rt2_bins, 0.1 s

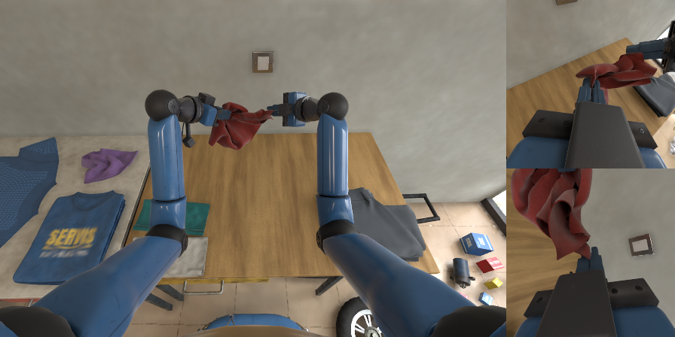R 708 -63 1189, 62 59 -51, 63 0 78, 5. L 676 87 1203, 63 -53 -57, -64 -77 0, 6. Base. Head 0 52. Camera 106 0 1650, 62 0 -78, 0 -100 0

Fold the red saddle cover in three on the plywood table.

0 128 126 132 123 127 130 255 128 129 128 128 128 128 247 128 128 128 128 128
